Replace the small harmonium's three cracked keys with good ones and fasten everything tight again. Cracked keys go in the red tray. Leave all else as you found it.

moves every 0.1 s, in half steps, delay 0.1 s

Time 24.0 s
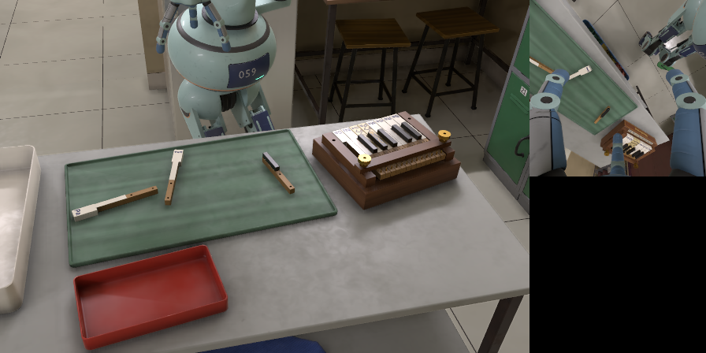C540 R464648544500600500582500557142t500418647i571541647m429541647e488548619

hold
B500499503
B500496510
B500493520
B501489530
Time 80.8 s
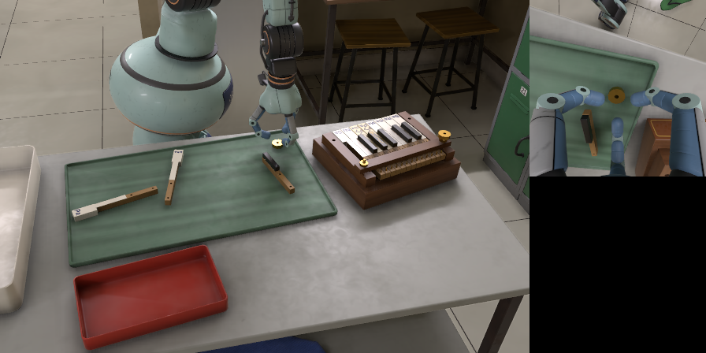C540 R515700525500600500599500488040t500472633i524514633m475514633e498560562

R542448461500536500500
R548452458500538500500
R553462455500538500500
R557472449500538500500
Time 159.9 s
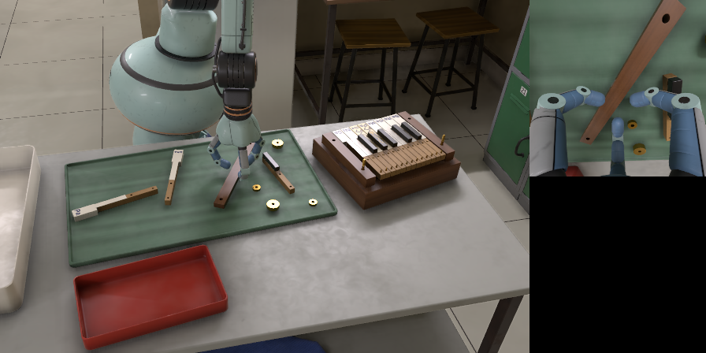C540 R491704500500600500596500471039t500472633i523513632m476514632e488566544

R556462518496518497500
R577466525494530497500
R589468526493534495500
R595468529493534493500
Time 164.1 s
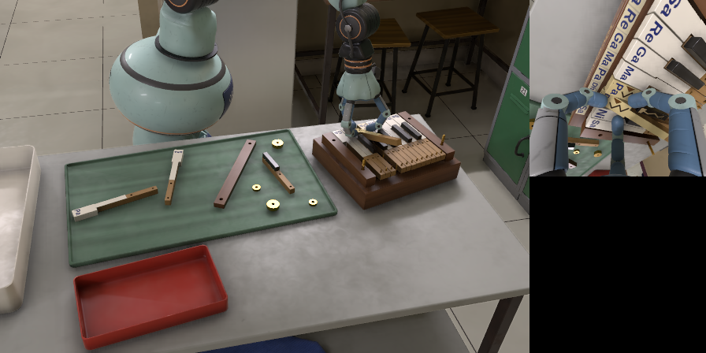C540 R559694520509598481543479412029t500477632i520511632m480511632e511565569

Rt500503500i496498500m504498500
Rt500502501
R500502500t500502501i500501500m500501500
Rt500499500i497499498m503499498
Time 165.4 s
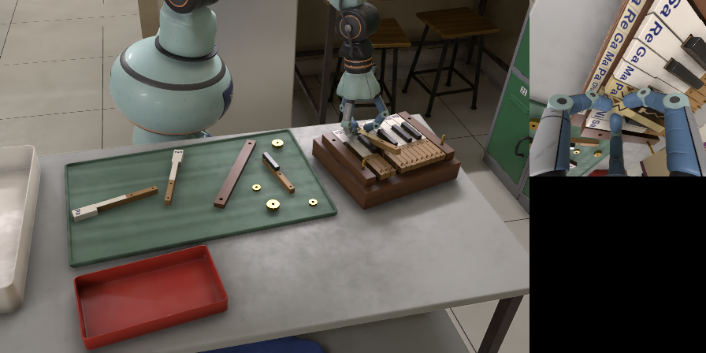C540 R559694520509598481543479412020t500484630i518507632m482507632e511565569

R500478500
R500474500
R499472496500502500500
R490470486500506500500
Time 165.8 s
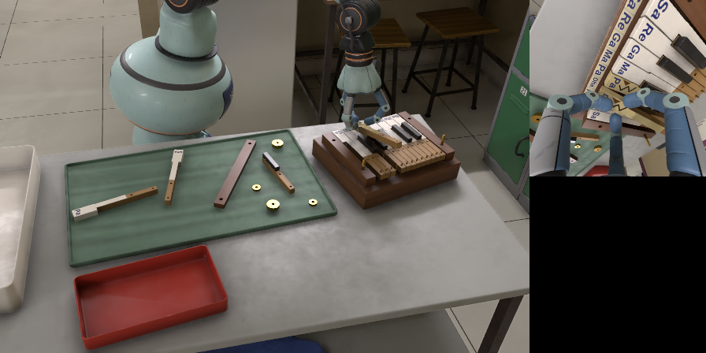C540 R559689520509598481543479412020t500484630i518506632m482507632e509563570

R478472473500512498500
R464482455503522494500
R450492439503528492500
R445500432501530494500
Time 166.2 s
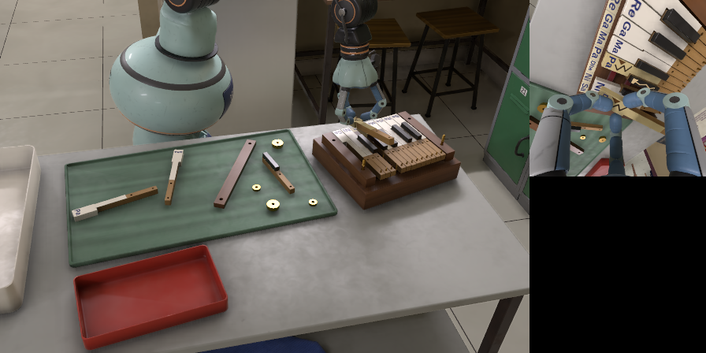C540 R554683514510598481533479408020t500484630i518506632m482507632e505560570

R443504430501532494500
R441506427503534492500
R439506427503534492500
R437508427503534492500
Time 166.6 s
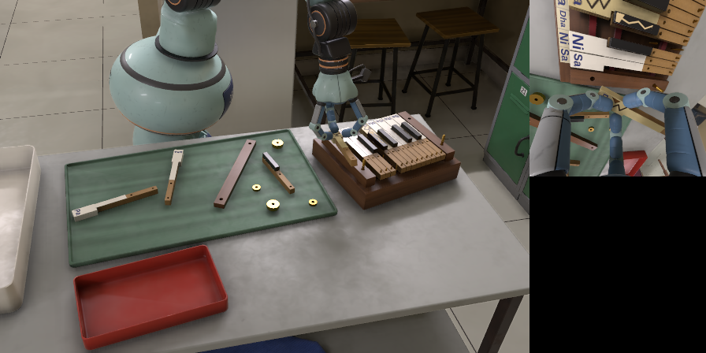C540 R539684496511598481505480402020t500484630i518506632m482507632e500562560

R438508425501534492500
R438508423501534492500
R438508425503534492500
R437508427503534492500
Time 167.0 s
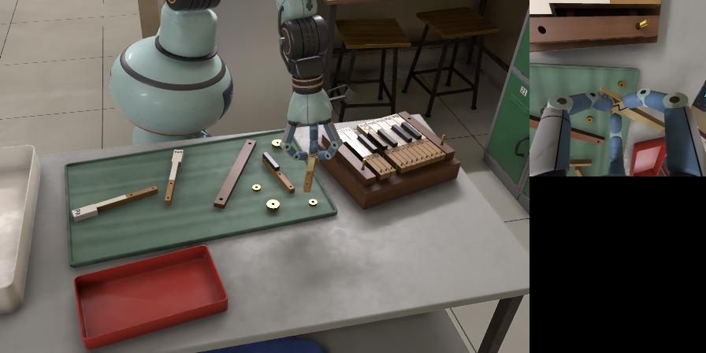C540 R527686481512597480481483403020t500484630i518506632m482507632e496564553

R438508425503536492500
R438508425503536492500
R440506425503534492500
R440506425501534492500
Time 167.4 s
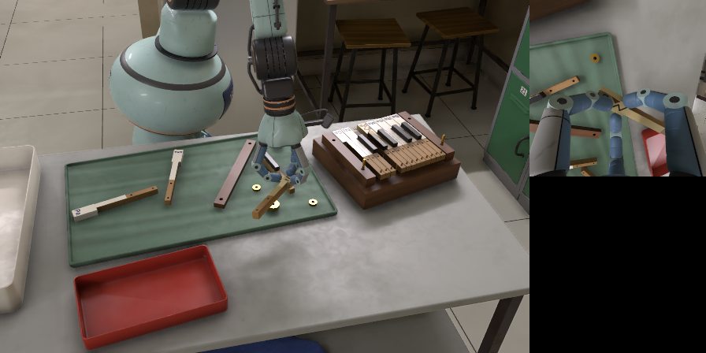C540 R512688463513597480452489413020t500484630i518506632m482507632e489571539

R438508425501534492500
R439508427503534492500
R438508425503534492500
R438508425503534492500
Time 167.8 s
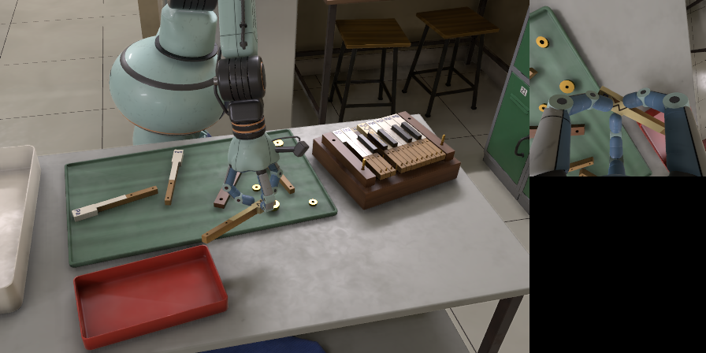C540 R499689448513597480433494426020t500484630i518506632m482507632e484577531

R438508425503534490500
R440506425503534490500
R440506425503534492500
R440508425503534492500
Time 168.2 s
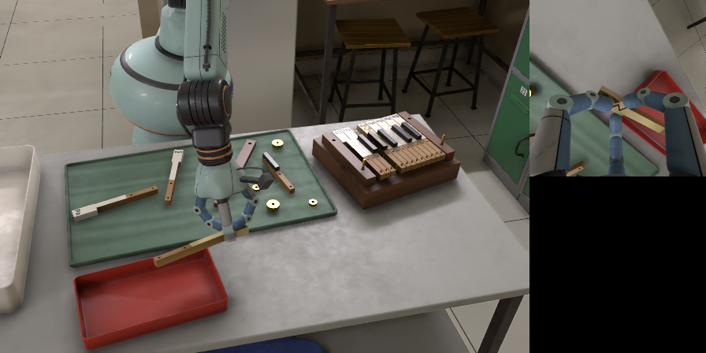C540 R485691431515597479416501446020t500484630i518506632m482507632e475587521

R439508427503532492500
R443508432503530492500
R452506439501528492500
R464504455501520494500
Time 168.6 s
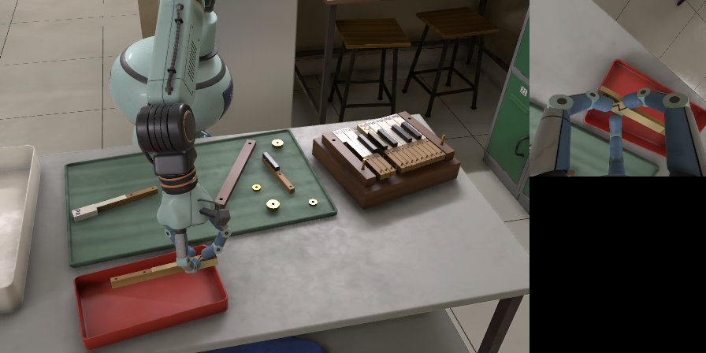C540 R471693414515597479405509471020t500484630i518506632m482507632e464607509

R474502468501514496500
R488500482
hold
hold
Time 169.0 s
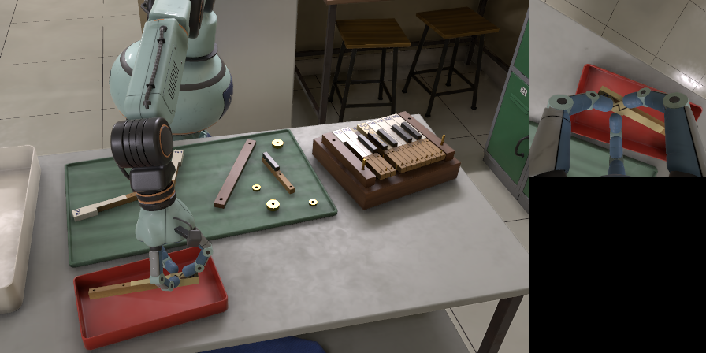C540 R466693408516596478403512480020t500484630i518506632m482507632e461615507

hold
R500500500
hold
hold
R497516504499502496500
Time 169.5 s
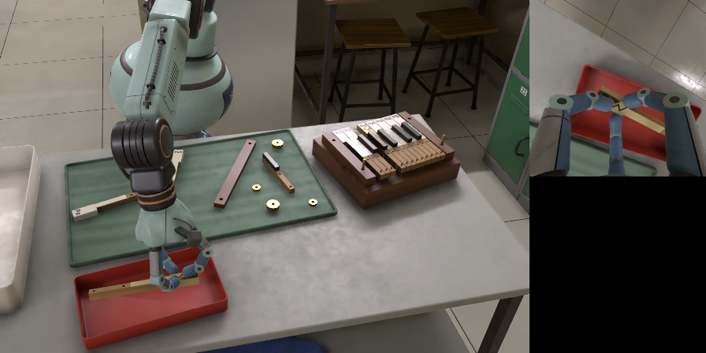C540 R466693408516596478403511479020t500484630i518506632m482507632e461615507

R493532505499502492500
R494540503
R498542502500500498500
R500534500
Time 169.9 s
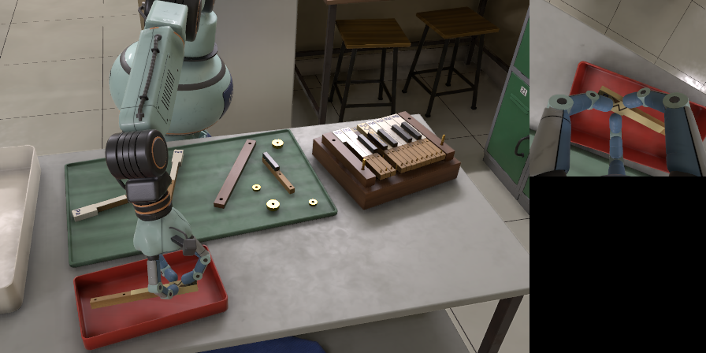C540 R465700409519596478403515480020t500484630i518506632m482507632e460616507

R500524500
R500514500
R500510500
R500506500
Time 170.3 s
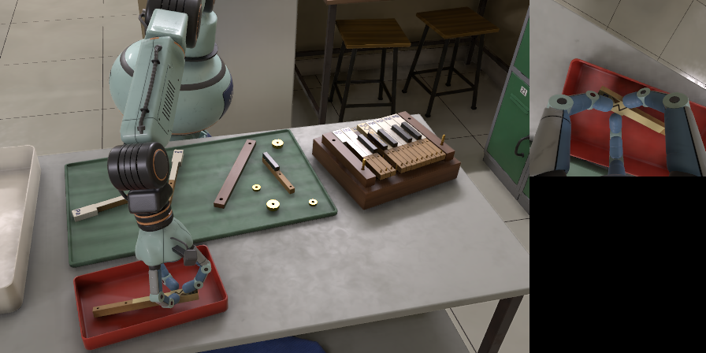C540 R465705409520595478403515480020t500484630i518506632m482507632e460620506

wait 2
Rt500499500m507499496
Rt500498501i495500498m505500498
Rt500494502i500503500m500503500
Rt500492503i504505501m496505501
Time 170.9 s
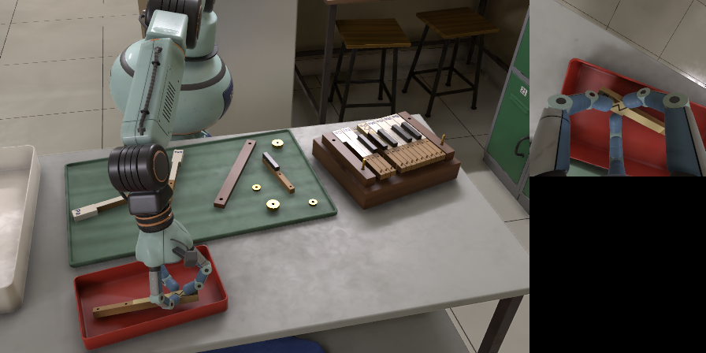C540 R465705409520595478403515480022t500482631i518507632m482507632e460620506

Ri504506500m496506500
Rm496504500
Rt500499500i502502500m498502500
hold
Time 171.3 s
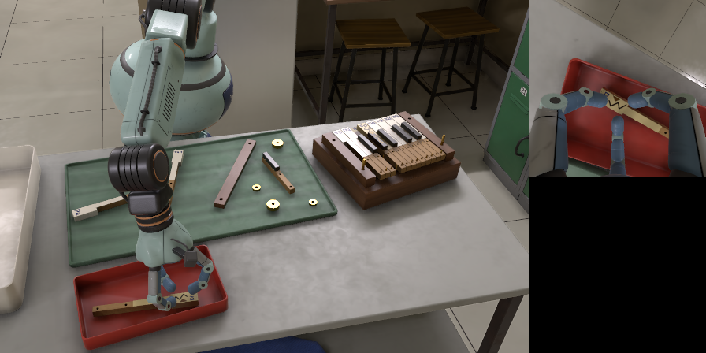C540 R465705409520595478403515480034t500475633i522513632m478513632e460620506

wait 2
R500488500
R500474500
R500466500
R502464502
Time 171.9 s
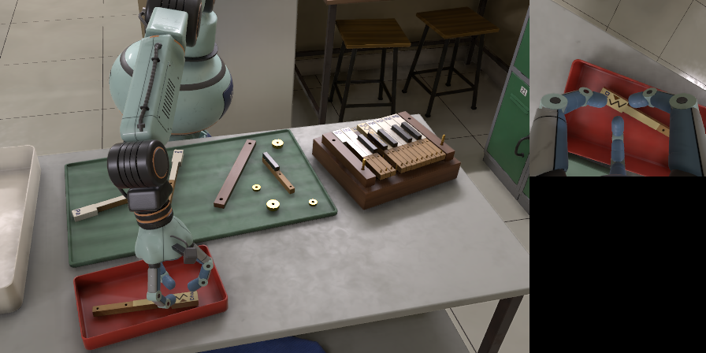C540 R466703409520595478403515480034t500475633i522513632m478513632e460618506

R509468509500496500500
R517472521498490502500
R533484539497482506500
R549490555497476508500
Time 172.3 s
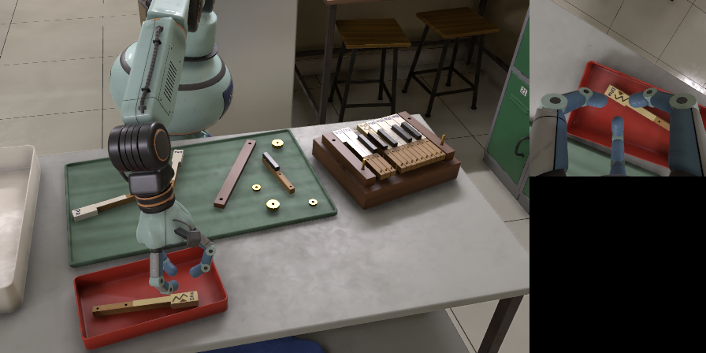C540 R468695412520595477404514475034t500475633i522513632m478513632e463606510

R561492569495470509500
R564492577495466509500
R566492580495466509500
R568492580494466511500
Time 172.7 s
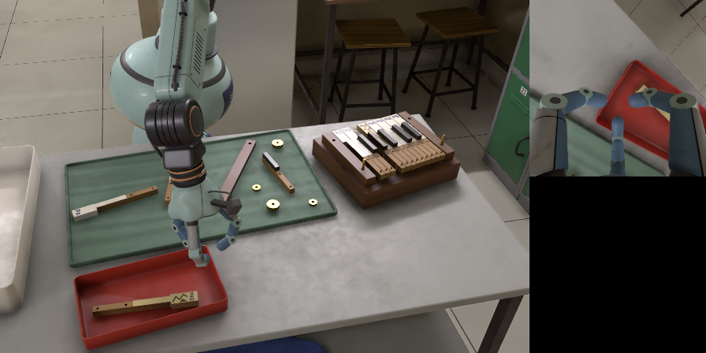C540 R482693428518596478412506453034t500475633i522513632m478513632e473589519

R568492578496466512500
R570492578497464510500
R566492578497464510500
R568490580497464510500
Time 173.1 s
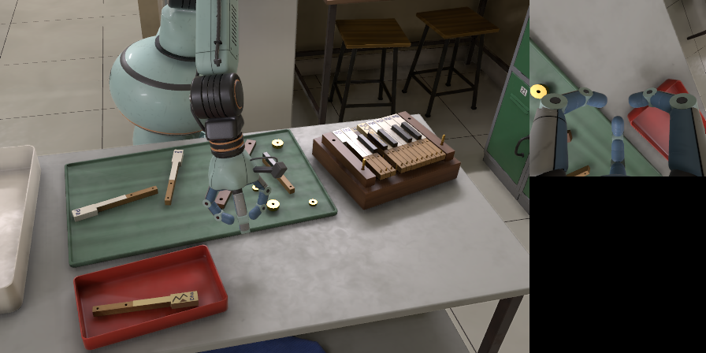C540 R495692443517596478425498434034t500475633i522513632m478513632e481580527

R568492578497466510500
R568492578497466510500
R566492578497466510500
R568492578497464510500
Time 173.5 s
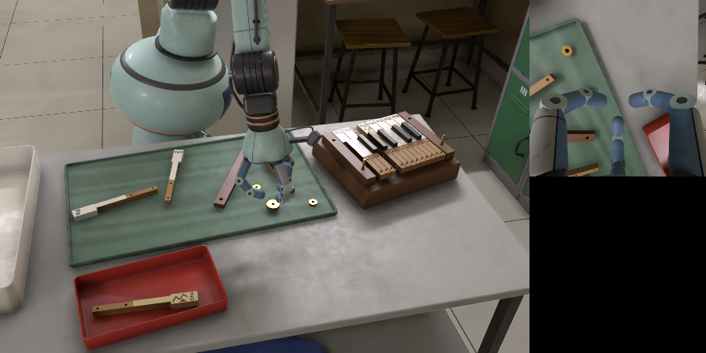C540 R510690460515596478446490417034t500475633i522513632m478513632e489572538

R568492578497464510500
R566492578497466510500
R566492578499466510500
R568492578499464510500
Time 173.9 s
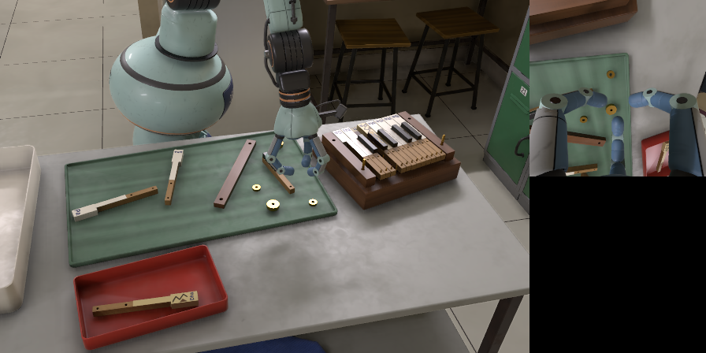C540 R527688479513597479474483405034t500475633i522513632m478513632e497565552

R568492578497464508500
R566492578497466508500
R566494578499466510500
R568496578499464510500
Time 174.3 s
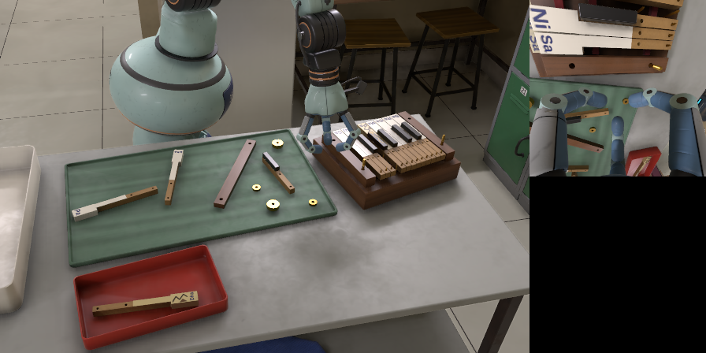C540 R540686495512597480499480402034t500475633i522513632m478513632e501563560

R568502578499464508500
R566504576497466508500
R559506569497468508500
R552508560499472506500
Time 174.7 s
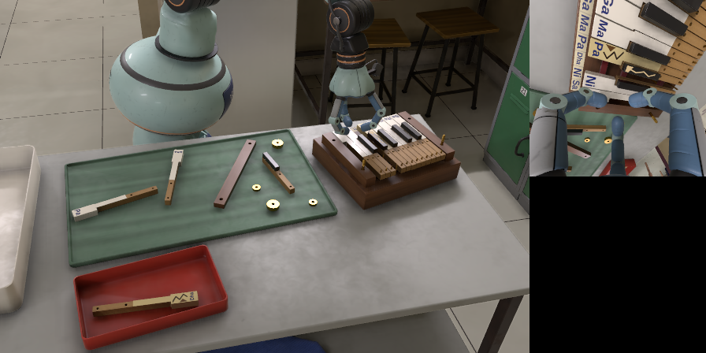C540 R555686512510598480527478406034t500475633i522513632m478513632e507562568

R539512542501480504500
R523514525500488502500
R511510512
hold
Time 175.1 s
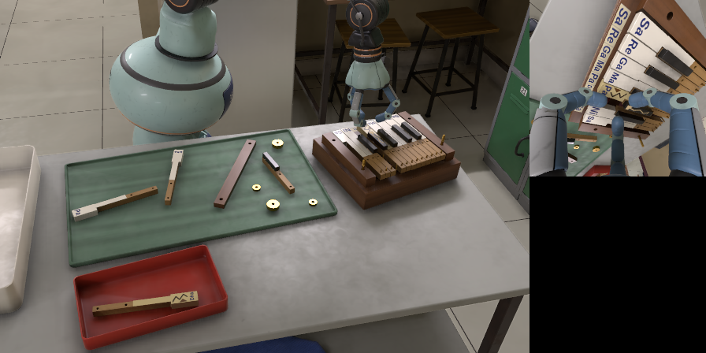C540 R564689522509598481542479412034t500475633i522513632m478513632e511564571

hold
hold
hold
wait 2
R500510500
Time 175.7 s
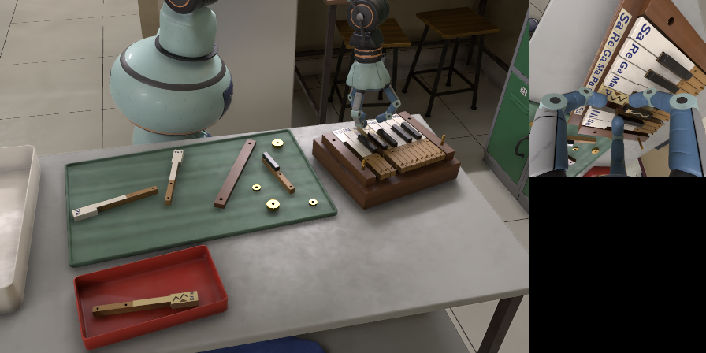C540 R564689522510598481542479412034t500475633i522513632m478513632e511564571

R500522500
R500520500
R500514500
R498512500
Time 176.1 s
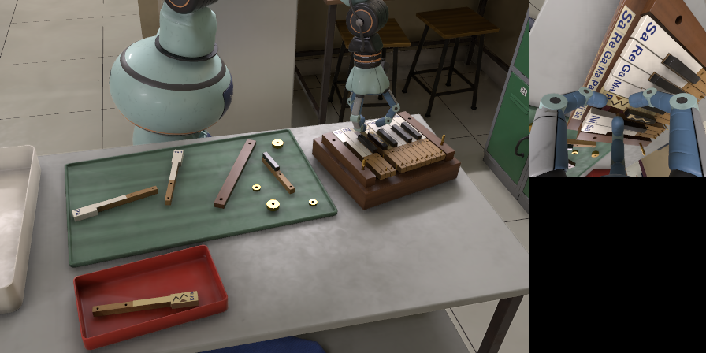C540 R564693522510598481542479412034t500475632i522513632m478513632e513566570

R500510500
hold
hold
hold
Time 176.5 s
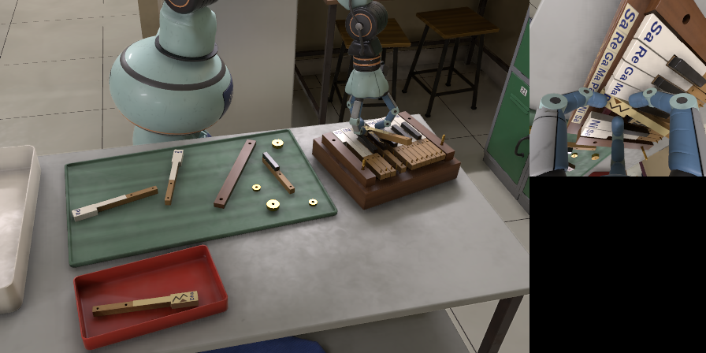C540 R564694522509598481542479412034t500475632i522513632m478513632e514566570

hold
Rt500505500i496498500m504498500
hold
Ri496498500m504498500
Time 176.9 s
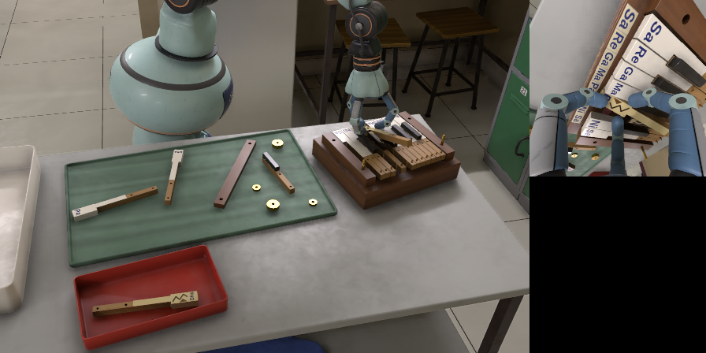C540 R564694522510598481542479412030t500478632i520512632m480512632e514566570

Rt500503501i496497500m504498500
Rm504498500
Rt500497501i499500500m500499500
Rt500499500i497498498m503498498
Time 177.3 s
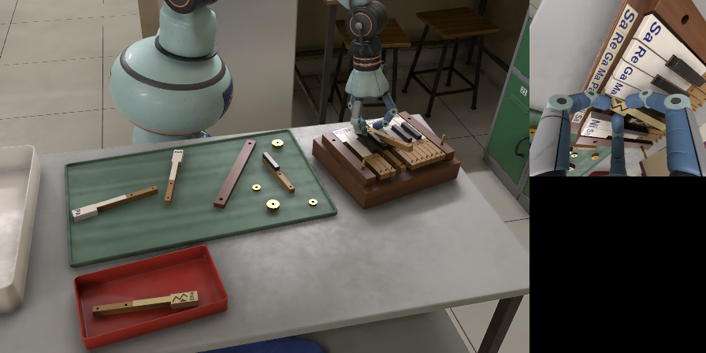C540 R564694522510598481542479412023t500481632i518510633m482510633e513566570

Rt500501498i494497496m505497496
Rt500503498i493496495m507496495
hold
hold
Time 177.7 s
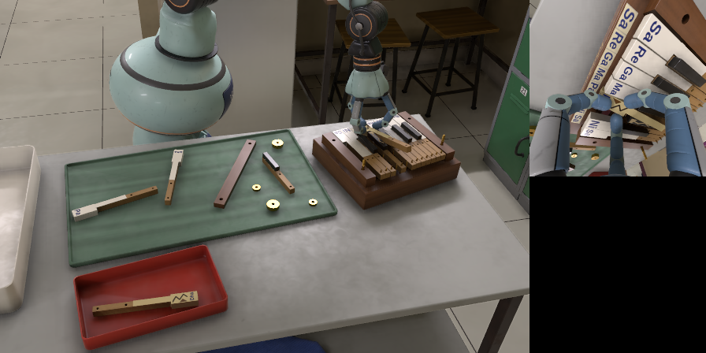C540 R564694522510598481542479412021t500483630i517508632m482508632e514566570

hold
R500494500
R500486500
R500480500
R498476500
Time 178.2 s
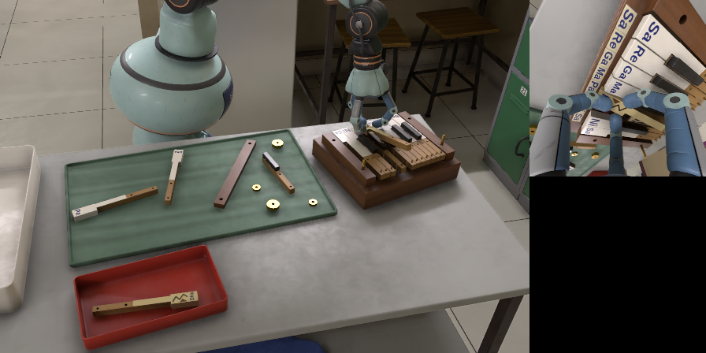C540 R564692522510598481542479412020t500483630i517507632m482507632e512565571

R498472500
R496470497
R484472484502508500500
R470478466504516499500
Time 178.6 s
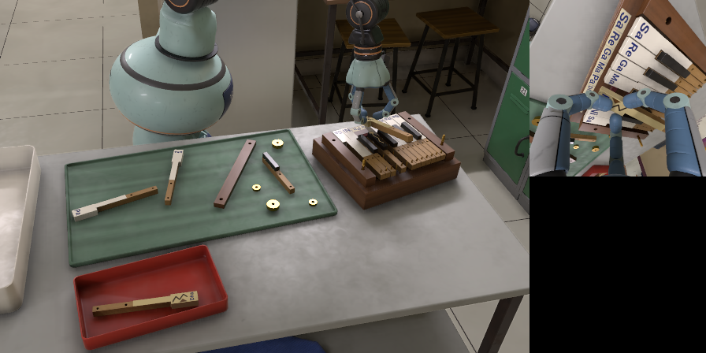C540 R563687522510598481542479412020t500483630i517507632m482507632e510563572

R453484445505524497500
R439488433505532495500
R431492426505536495500
R432496424505536495500
